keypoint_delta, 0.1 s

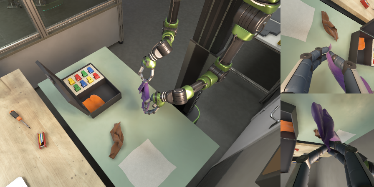R 57 939 724, -19 80 -57, 94 -1 -33, 0, tips 0 -6 144, 12 7 145, -12 7 145. L 73 1009 545, -51 84 -19, -73 -31 61, 0, tips 0 6 147, 12 -4 148, -12 -5 148. Base. Camera 2084, 2 83 55, 100 -3 0

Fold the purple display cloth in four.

R511507510501497494499492489t500501500i500498499m500500500 L493476516497491471503488462t500492496i500506497m500509496 B500500500
